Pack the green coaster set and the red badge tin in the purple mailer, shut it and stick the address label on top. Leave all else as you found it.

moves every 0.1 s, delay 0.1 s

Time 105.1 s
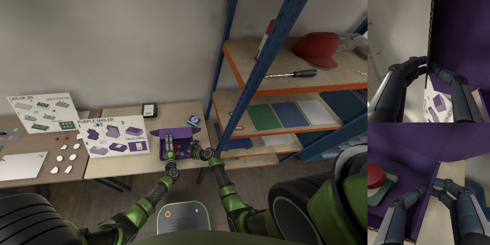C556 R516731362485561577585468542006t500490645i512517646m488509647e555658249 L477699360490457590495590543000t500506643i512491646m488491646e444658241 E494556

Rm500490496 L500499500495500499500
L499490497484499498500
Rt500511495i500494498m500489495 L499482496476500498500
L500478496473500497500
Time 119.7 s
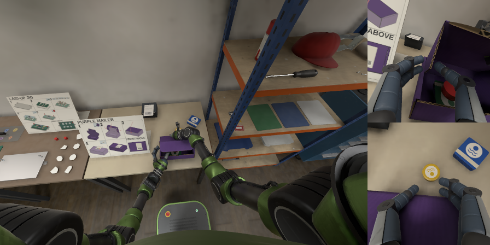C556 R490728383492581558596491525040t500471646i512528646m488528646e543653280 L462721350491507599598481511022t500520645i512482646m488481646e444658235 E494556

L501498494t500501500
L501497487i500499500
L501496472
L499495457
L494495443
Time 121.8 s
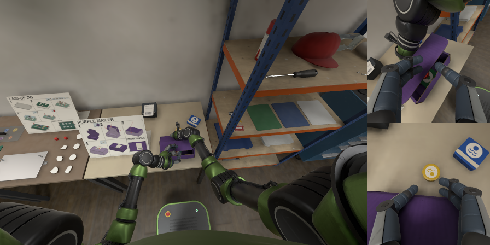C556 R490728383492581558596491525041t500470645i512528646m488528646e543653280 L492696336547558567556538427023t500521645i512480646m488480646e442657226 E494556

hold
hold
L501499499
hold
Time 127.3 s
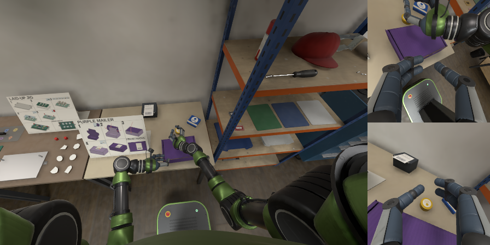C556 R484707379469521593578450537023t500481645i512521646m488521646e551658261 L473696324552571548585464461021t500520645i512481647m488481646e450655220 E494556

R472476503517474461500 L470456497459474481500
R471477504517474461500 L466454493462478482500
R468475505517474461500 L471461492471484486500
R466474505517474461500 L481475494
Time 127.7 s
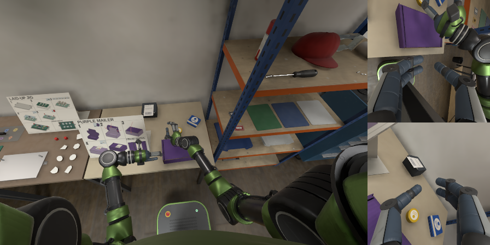C556 R474700380452520586539418541028t500477645i512522647m488522646e548657265 L464684323557577529579439507022t500520645i512481647m488481646e451656226 E494556

R462471505516476464500
R460469505514479468500 L497496498497498499500
R466474503510484476500
R478482501506490485500
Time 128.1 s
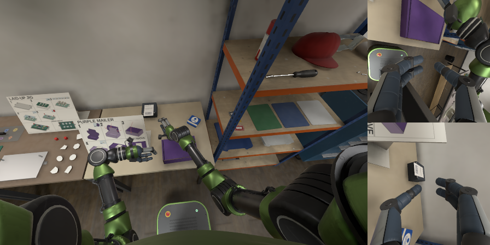C556 R463692381440527575494405530028t500477645i512522647m488522646e542655272 L459677322561576522573436523022t500520645i512481647m488481646e451657229 E494556

hold
hold
hold
hold
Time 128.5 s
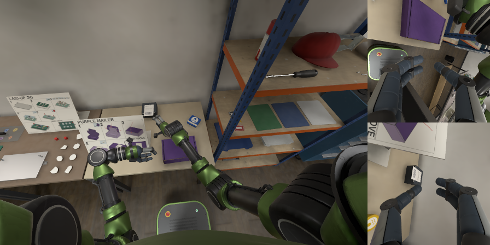C556 R457688382438531572479405524028t500477645i512522647m488522646e539654275 L459677322560577522573436524022t500520645i512481647m488481646e451657229 E494556

hold
hold
B501501499
B508506496
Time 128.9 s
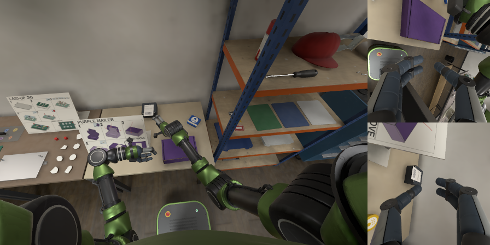C556 R457688382438531571479405524028t500477645i512522647m488522646e539654276 L459678322560577522573436524022t500520645i512481647m488481646e451657229 E494556

B521515490
B534524484
R496503505 B543530480
B546532479
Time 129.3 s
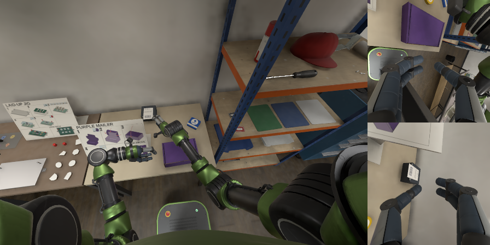C555 R456687383437531572480405523028t500477645i512522647m488522646e538654277 L458677323560577523573436523022t500520645i512481647m488481646e451657229 E494556

B544530480
B535524484
B522516489
hold
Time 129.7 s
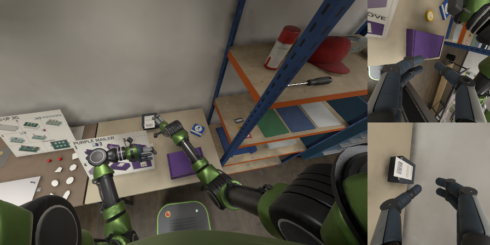C556 R458689380438532571479405524028t500477645i512522647m488522646e542654272 L460678320561576522573436524022t500520645i512481647m488481646e455657224 E494556

hold
hold
hold
hold
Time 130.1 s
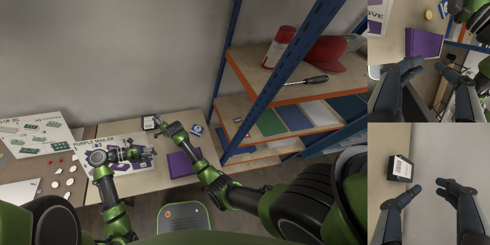C555 R457687382437531572480405523028t500477645i512522647m488522646e538654277 L459677322560577523573436523022t500520645i512481647m488481646e450657229 E494556

hold
hold
hold
hold
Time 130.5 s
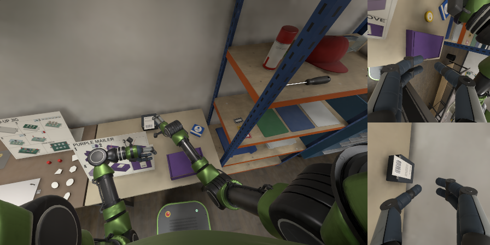C556 R457688381438532571479405524028t500477645i512522647m488522646e539654275 L459678322560577522573436524022t500520645i512481647m488481646e452657228 E494556

hold
hold
hold
hold
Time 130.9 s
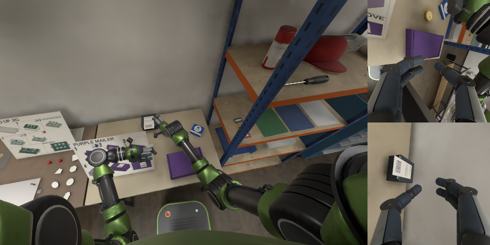C556 R457687382437531572479405523028t500477645i512522647m488522646e538654276 L459677322560577522573436523022t500520645i512481647m488481646e451657229 E494556

hold
R501500499 L501500499
R501503498e500505500 L501504498e500505500
R501511498e500512500 L501511498e500512500
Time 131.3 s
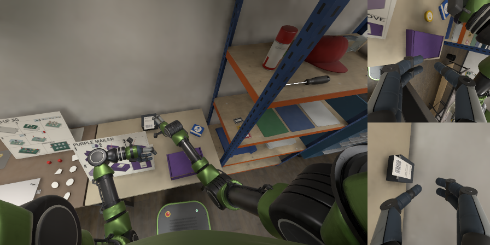C556 R457688382438531572479405524028t500477645i512522647m488522646e539654275 L459678322560577522573436524022t500520645i512481647m488481646e451657228 E494556

R501520498e500520501 L501520498e500521501
R501529499e500526501 L501528499e500526500
R500534500e500528501 L500534500e500529500
R500533500e500529501 L500534500e500529500
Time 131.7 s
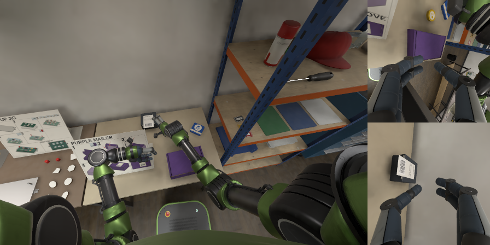C556 R457688382438531572479405524028t500477645i512522647m488522646e538653276 L459678322560577522573436523022t500520645i512481647m488481646e451656229 E494556

R501530499e500529501 L501531499e500529500
R501528498e500529500 L501528499e500529500
R501527498e500529500 L501527498e500529500
R501528499e500529501 L501528499e500529501
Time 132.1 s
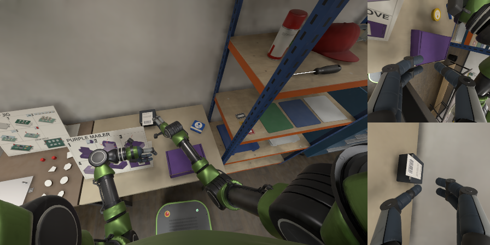C556 R457689382438531572479405524028t500477645i512522647m488522646e539653276 L459679322560577522573436524022t500520645i512481647m488481646e451656228 E494556

R501529499e499529501 L501529499e500529501
R501528500e500529501 L500528499e500529501
R500528499e500529501 L500528499e500529501
R500525499e500529501 L500526499e500529501
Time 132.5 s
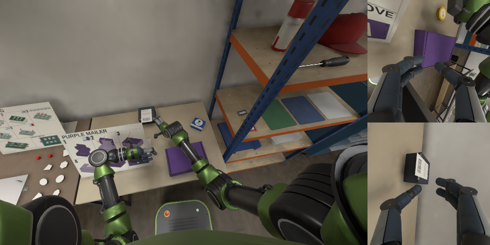C556 R457689382438531572479405524028t500477645i512522647m488522646e539654276 L459679322560577522573436524022t500520645i512481647m488481646e451657228 E494556

R500520499e500528501 L501521499e499529501
R501513499e500520501 L501513499e499521501
hold
hold
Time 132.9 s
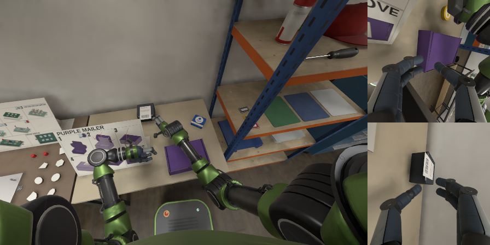C556 R457688382438531572479405524028t500477645i512522647m488522646e539653276 L459678322560577522573436524022t500520645i512481647m488481646e451656229 E494556

hold
hold
R491504502
R480508505
R469512509
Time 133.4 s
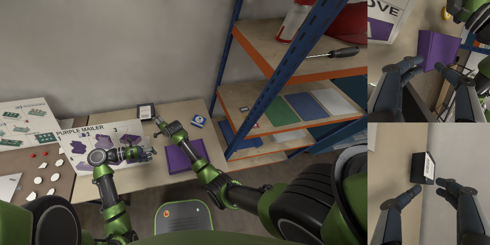C556 R456688382438531572479405524028t500477645i512522647m488522646e538654276 L459677322560577522573436523022t500520645i512481647m488481646e451657229 E494556

R463515512
R464516514
R468515515
R473514516
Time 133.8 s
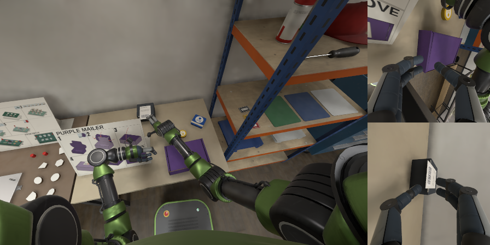C556 R445693386438531572479405523028t500477645i512522647m488522646e532650282 L459677322560577522573436524022t500520645i512481647m488481646e451657229 E494556

R478512518
R482509518
R486505515
R492502510500500500500
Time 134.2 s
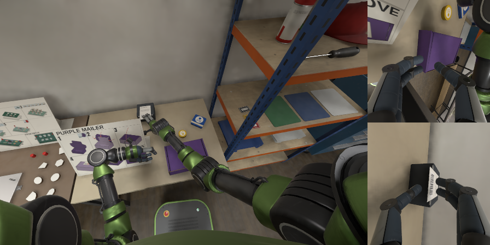C556 R438697392438531572480405523028t500477645i512522647m488522646e524645290 L459677322560577522573436524022t500520645i512481647m488481646e451657229 E494556

hold
hold
hold
hold
hold
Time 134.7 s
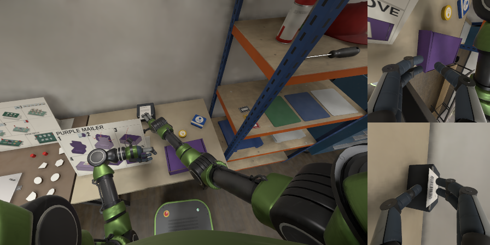C556 R436697394438531572480405523028t500477645i512522647m488522646e521642293 L459677322560577522573436524022t500520645i512481647m488481646e451657229 E494556

R500499499
Rt500504500i500495500m500496500
hold
Rt500504500i500495500m500496500
Rt500504500i500495500m500496500
Rt500504500i500495500m500496500
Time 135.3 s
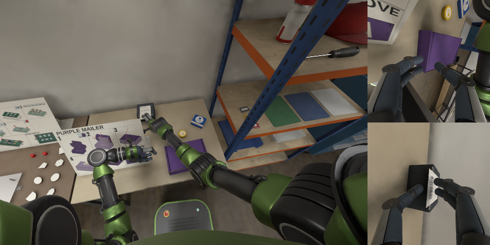C556 R436697393438531572479405523021t500481645i512518647m488519646e521642293 L459677322560577522573436524022t500520645i512481647m488481646e451657229 E494556

Rt500504500i500495500m500496500
Rt500504500i500495500m500496500
Rt500504500i500495500m500496500
Rt500504500i500494499m500496500
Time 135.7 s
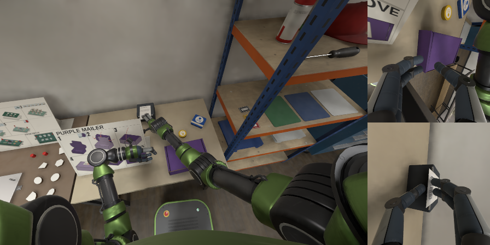C556 R436697393438531572480405523011t500485645i512512647m488514646e521642293 L459677322560577522573436524022t500520645i512481647m488481646e451657229 E494556

Rt500504500i500494499m500496500
Rt500504500i500495500m500496500
Rt500504500i500501500m500496500
Rt500505500i500501500m500496500
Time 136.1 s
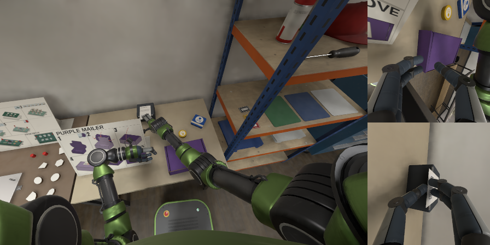C556 R436697394438531572480405523001t500490645i512507647m488510646e521642293 L459677322560577522573436524022t500520645i512481647m488481646e451657229 E494556

Rm500496500
Rt500502499i500495499m500498499
Rt500504497i500492497m500496498
Rt500507496i500490497m500494497
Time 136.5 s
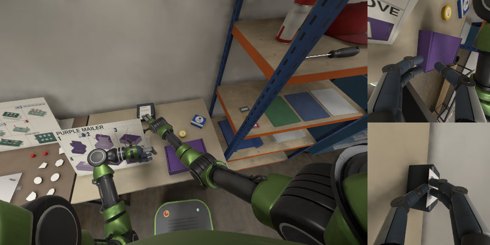C556 R436697393438531572480405523000t500492646i512508647m488508647e521642293 L459677322560577522573436524022t500520645i512481647m488481646e451657229 E494556

Ri500492497
Rt500508496
R501498499
R501496499
R501491499
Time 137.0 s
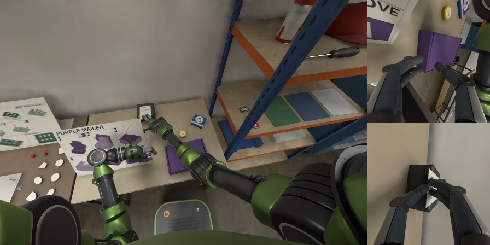C556 R436697394438531572480405523000t500492645i512506647m488507646e521642293 L459677322560577522573436524022t500520645i512481647m488481646e451657229 E494556

R501484499
R501476499
R501470499
R501465498
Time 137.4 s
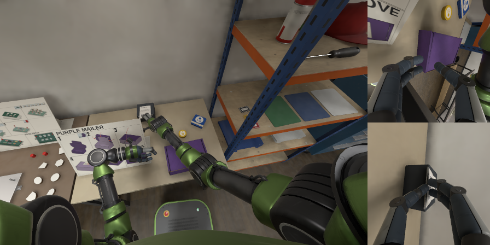C556 R436693394438531572480405524000t500493645i512506647m488506646e522643292 L459678322560577522573436524022t500520645i512481647m488481646e451657228 E494556

R501462499
R501461499
R509465498
R523472496500500501500
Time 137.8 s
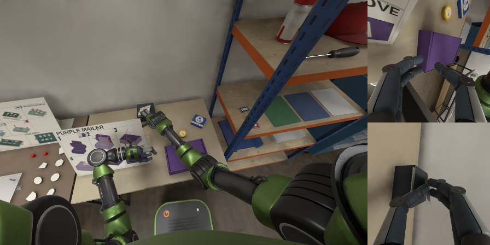C556 R436683394438531572479405524000t500493644i512506646m488507646e523644291 L459677322560577522573436523022t500520645i512481647m488481646e451657229 E494556

R541480488
R556485477499500502500
R564488464498500503500
R566489455498500503500
